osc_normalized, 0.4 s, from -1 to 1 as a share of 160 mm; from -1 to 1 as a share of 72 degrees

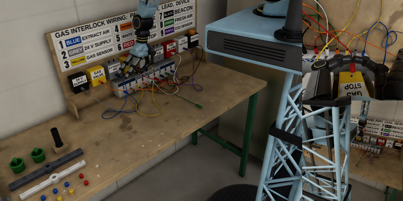R 754 23 143, 5 17 -98, -1 99 17, 0, tips 0 -13 158, 30 126 156, 0 8 160, -30 126 155. Base. Camera -261 834 757, 65 -55 -53, -69 -72 -9

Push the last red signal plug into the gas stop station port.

[0.146, -0.003, -0.081, 0.000, 0.000, 0.000, 1.00, 0.000, 0.000, 0.000, 0.000, 0.000, 0.000, 0.000, 0.000, 0.000, 0.000, 0.000, 0.000, 0.000, 0.000, 0.000]
